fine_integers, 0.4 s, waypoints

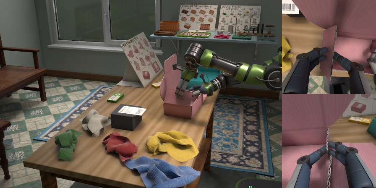R 525 -144 823, 90 -15 -41, -16 -99 0, 0, tips 0 -9 144, 12 5 145, -12 4 144. L 544 61 906, 34 -2 -94, -18 -98 -5, 10, tips 0 15 145, 12 -11 146, -12 -14 147. Base. Camera 409 1473 1466, 21 -91 -37, -98 -22 -2
52527,-14432,82310,25617,-2094,16496,0,0,-908,14449,1152,487,14549,-1151,408,14446,54426,6084,90562,-30626,2945,-5434,1036,0,1469,14468,1152,-1114,14577,-1151,-1440,14692,0,0,0

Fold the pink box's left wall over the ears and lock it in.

52592,-14166,81819,25318,-2161,16784,0,0,2077,12472,1151,-1981,13205,-1151,-1604,13300,56027,9930,93336,-32580,3789,-5967,4509,0,3169,14568,1152,-2930,14606,-1151,-3117,14596,-4,8,0
